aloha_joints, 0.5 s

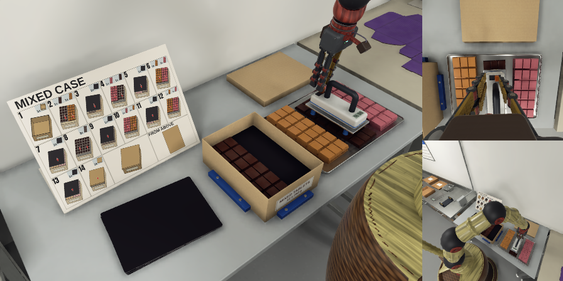R joints 31 22 38 87 8 28 -40, 546 -286 129, 11 1 -99, 4 -100 0, 32. Torso joints 367. Base. Camera -6 545 778, 58 -43 -69, -60 -80 -1
[0.539, 0.380, 0.670, 1.515, 0.146, 0.481, -0.705, 0.24, 0.367, 0.000, 0.000, 0.000]

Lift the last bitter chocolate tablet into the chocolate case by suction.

[0.513, 0.396, 0.688, 1.510, 0.175, 0.439, -0.709, 0.24, 0.367, 0.000, 0.000, 0.000]
